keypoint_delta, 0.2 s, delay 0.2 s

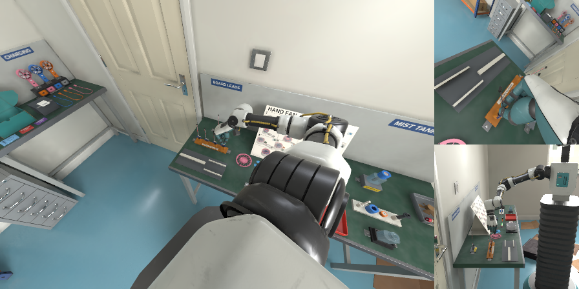R 29 633 507, 10 99 -5, -98 10 18, 0, tips 15 37 125, 17 51 125, 7 44 69, -10 41 61, -22 40 55. Base. Head -48 52. Camera 1540, 0 79 61, 100 0 0

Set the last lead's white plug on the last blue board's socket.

R525506538448497455449491461t501505499i500496499m500500500r500500500l500500500 B500500500
